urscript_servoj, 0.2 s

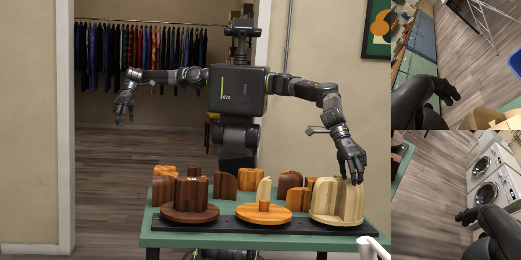R joints 33 86 -27 115 71 -64 31, 425 -416 266, 0 0 -100, 100 0 0, 96, tips 15 -12 123, 24 105 124, 6 106 125, -10 40 67, -21 39 61. L joints 88 43 -103 42 65 -48 36, 659 537 201, -1 23 -97, -90 -43 -9, 63, tips 16 -7 124, 24 -85 126, 6 -85 125, -10 -40 66, -22 -39 60. Torso joints 386. Base. Camera 2156 433 623, -94 -28 -20, -30 95 5
servoj([0.5673, 1.4984, -0.4775, 2.0103, 1.2378, -1.1097, 0.5357]) # right
rq_move(0) # right
set_thumb([0.015, -0.012, 0.123]) # right
set_index([0.024, 0.105, 0.124]) # right
set_middle([0.006, 0.106, 0.125]) # right
set_ring([-0.010, 0.040, 0.067]) # right
set_little([-0.021, 0.039, 0.061]) # right
servoj([1.5410, 0.7506, -1.7931, 0.7287, 1.1408, -0.8428, 0.6272]) # left
rq_move(88) # left
set_thumb([0.016, -0.007, 0.124]) # left
set_index([0.024, -0.085, 0.126]) # left
set_middle([0.006, -0.085, 0.125]) # left
set_ring([-0.010, -0.040, 0.066]) # left
set_little([-0.022, -0.039, 0.060]) # left
set_torso([0.386])
set_base([0.000, 0.000, 0.0000])

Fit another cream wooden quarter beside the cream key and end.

servoj([0.6718, 1.3459, -0.4716, 2.0823, 1.0914, -1.3512, 0.7212]) # right
set_index([0.024, 0.106, 0.124]) # right
set_middle([0.005, 0.106, 0.125]) # right
set_little([-0.021, 0.039, 0.060]) # right
servoj([1.6072, 0.8805, -1.7937, 0.9711, 1.0986, -0.9014, 0.6773]) # left
rq_move(92) # left
set_thumb([0.016, -0.009, 0.125]) # left
set_little([-0.021, -0.039, 0.059]) # left
set_base([0.000, 0.000, 0.0001])
